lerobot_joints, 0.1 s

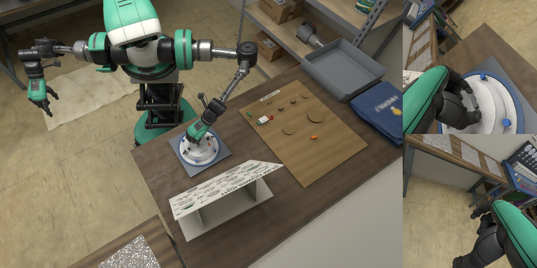R joints 122 105 -69 129 -85 87 -155, 398 -382 1013, 0 0 -100, 100 1 0, 55, tips 15 -1 125, 15 94 125, 6 43 74, -10 40 66, -22 39 60. L joints -44 102 61 113 116 -57 -32, 495 247 865, -3 -2 -100, -51 86 0, 20, tips 14 -22 125, 15 -72 126, 6 -44 74, -10 -40 66, -21 -39 60. Torso joints 132. Base. Camera 1056 301 1870, -50 -2 -87, 1 100 -3
{"right_j1.pos": 122.4, "right_j2.pos": 105.1, "right_j3.pos": -68.7, "right_j4.pos": 129.3, "right_j5.pos": -85.0, "right_j6.pos": 87.3, "right_j7.pos": -155.2, "right_grip.pos": 57, "right_thumb_x.pos": 15.0, "right_thumb_y.pos": -1.0, "right_thumb_z.pos": 124.5, "right_index_x.pos": 14.8, "right_index_y.pos": 94.4, "right_index_z.pos": 125.1, "right_middle_x.pos": 6.1, "right_middle_y.pos": 43.4, "right_middle_z.pos": 74.5, "right_ring_x.pos": -9.7, "right_ring_y.pos": 40.4, "right_ring_z.pos": 66.0, "right_little_x.pos": -21.6, "right_little_y.pos": 39.2, "right_little_z.pos": 60.0, "left_j1.pos": -43.8, "left_j2.pos": 101.8, "left_j3.pos": 61.4, "left_j4.pos": 112.9, "left_j5.pos": 116.2, "left_j6.pos": -56.9, "left_j7.pos": -32.0, "left_grip.pos": 21, "left_thumb_x.pos": 14.4, "left_thumb_y.pos": -22.5, "left_thumb_z.pos": 124.9, "left_index_x.pos": 15.1, "left_index_y.pos": -71.7, "left_index_z.pos": 125.9, "left_middle_x.pos": 6.2, "left_middle_y.pos": -43.6, "left_middle_z.pos": 74.1, "left_ring_x.pos": -10.4, "left_ring_y.pos": -40.4, "left_ring_z.pos": 65.6, "left_little_x.pos": -21.1, "left_little_y.pos": -39.1, "left_little_z.pos": 59.6, "t1.pos": 132.2, "forward.pos": 0.0, "left.pos": 0.0, "turn_left.pos": 0.0}

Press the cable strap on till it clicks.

{"right_j1.pos": 122.4, "right_j2.pos": 105.1, "right_j3.pos": -68.7, "right_j4.pos": 129.3, "right_j5.pos": -85.0, "right_j6.pos": 87.3, "right_j7.pos": -155.2, "right_grip.pos": 57, "right_thumb_x.pos": 15.1, "right_thumb_y.pos": -0.9, "right_thumb_z.pos": 124.5, "right_index_x.pos": 14.6, "right_index_y.pos": 94.2, "right_index_z.pos": 125.9, "right_middle_x.pos": 6.1, "right_middle_y.pos": 43.4, "right_middle_z.pos": 74.6, "right_ring_x.pos": -9.7, "right_ring_y.pos": 40.4, "right_ring_z.pos": 66.5, "right_little_x.pos": -21.4, "right_little_y.pos": 39.2, "right_little_z.pos": 60.1, "left_j1.pos": -42.5, "left_j2.pos": 100.9, "left_j3.pos": 61.7, "left_j4.pos": 114.0, "left_j5.pos": 115.1, "left_j6.pos": -57.3, "left_j7.pos": -31.3, "left_grip.pos": 21, "left_thumb_x.pos": 14.5, "left_thumb_y.pos": -22.3, "left_thumb_z.pos": 124.9, "left_index_x.pos": 15.1, "left_index_y.pos": -70.6, "left_index_z.pos": 125.8, "left_middle_x.pos": 6.7, "left_middle_y.pos": -43.1, "left_middle_z.pos": 73.5, "left_ring_x.pos": -10.4, "left_ring_y.pos": -40.7, "left_ring_z.pos": 65.2, "left_little_x.pos": -21.6, "left_little_y.pos": -39.1, "left_little_z.pos": 59.0, "t1.pos": 132.2, "forward.pos": 0.0, "left.pos": 0.0, "turn_left.pos": 0.0}
